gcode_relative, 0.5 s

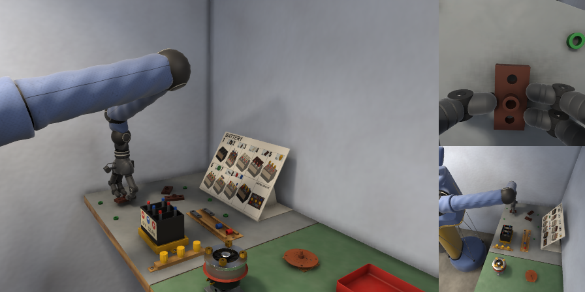R 702 76 28, 0 0 -100, 5 100 0, 31, tips 0 -28 159, 15 25 160, -15 25 160. Base. Camera -54 -1042 558, 76 61 -23, 63 -78 1

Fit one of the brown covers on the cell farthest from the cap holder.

G91 G1 X-0.1 Y0.1 Z1.3 A0.0 B0.0 C0.0 S15.8
